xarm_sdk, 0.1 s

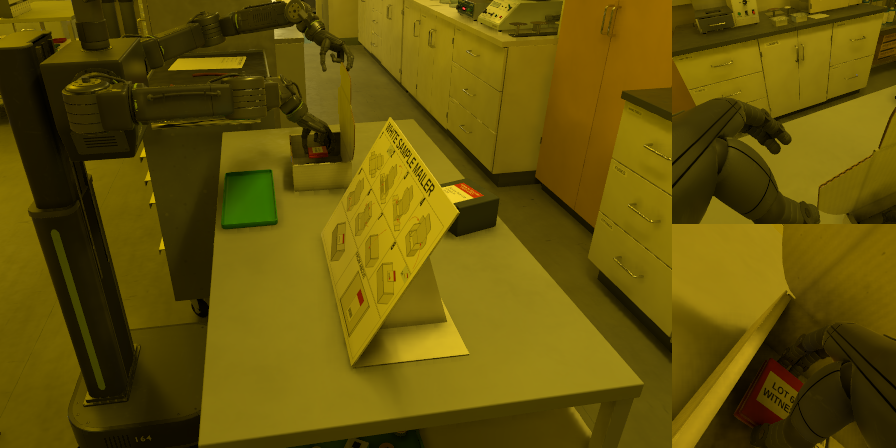R 568 106 41, 0 -1 -100, 100 -5 0, 49, tips 12 7 105, 20 69 105, 5 69 105, -9 36 47, -18 35 43. L 645 234 241, -3 -57 -82, -100 6 0, 55, tips 12 -5 105, 20 -73 105, 5 -73 105, -8 -34 55, -18 -33 50. Base. Camera 404 -1365 621, 12 86 -49, 99 -15 -2
right.set_servo_cartesian([567.8, 106.0, 41.3, 179.8, 0.3, 87.2])
right.set_gripper_position(520)
right.move_thumb(12.2, 7.3, 104.6)
right.move_index(19.8, 69.0, 105.3)
right.move_middle(4.9, 69.4, 105.0)
right.move_ring(-8.7, 35.5, 47.1)
right.move_little(-18.3, 35.0, 42.5)
left.set_servo_cartesian([645.2, 233.8, 241.2, -179.8, -35.0, -93.4])
left.set_gripper_position(584)
left.move_thumb(12.4, -5.0, 104.6)
left.move_index(19.7, -73.1, 105.3)
left.move_middle(5.2, -72.7, 105.0)
left.move_ring(-7.9, -33.6, 55.2)
left.move_little(-17.9, -33.2, 50.0)
base.move(0.0, 0.0, 0.0)

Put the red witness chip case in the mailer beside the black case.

right.set_servo_cartesian([567.4, 105.8, 17.5, 179.6, 0.3, 87.4])
right.set_gripper_position(367)
right.move_thumb(13.6, 28.6, 101.6)
right.move_index(18.9, 57.6, 104.3)
right.move_middle(4.7, 58.7, 102.9)
right.move_ring(-8.9, 35.7, 47.0)
right.move_little(-17.9, 35.1, 42.4)
left.set_servo_cartesian([644.8, 234.3, 241.5, -179.8, -35.0, -93.4])
left.set_gripper_position(588)
left.move_thumb(12.5, -4.9, 104.6)
left.move_index(19.7, -73.0, 105.3)
left.move_middle(5.1, -73.2, 105.0)
left.move_ring(-7.9, -33.6, 54.7)
left.move_little(-17.8, -33.1, 50.1)
base.move(0.0, -0.1, 0.0)
